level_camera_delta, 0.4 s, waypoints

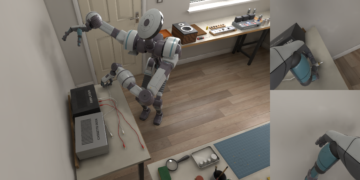R -536 724 1313, -42 65 -63, -89 -19 40, 119, tips 21 -14 152, 30 130 154, 6 130 155. L -332 1268 1352, -2 100 -1, 91 3 41, 0, tips 24 -43 133, 28 -69 136, 8 -55 92. Base. Camera 1277, -3 70 71, 100 4 0

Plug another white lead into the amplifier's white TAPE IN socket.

R500500500 L503458492509482495501t503478487i504520486m500500493 B500500500
